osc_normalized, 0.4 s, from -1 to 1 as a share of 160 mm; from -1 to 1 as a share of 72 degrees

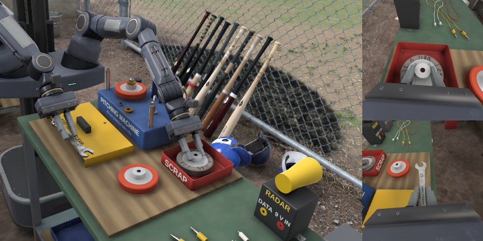R 675 -119 128, 74 11 -66, 14 -99 0, 17. L 844 230 59, 76 2 -65, 2 -100 0, 40. Base. Camera 1578 -410 736, -69 53 -50, 55 83 11

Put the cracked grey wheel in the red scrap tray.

[0.000, 0.000, 0.000, 0.000, 0.000, 0.000, 1.00, 0.002, -0.003, -0.022, -0.001, 0.002, 0.000, -0.01, 0.000, 0.000, 0.000]
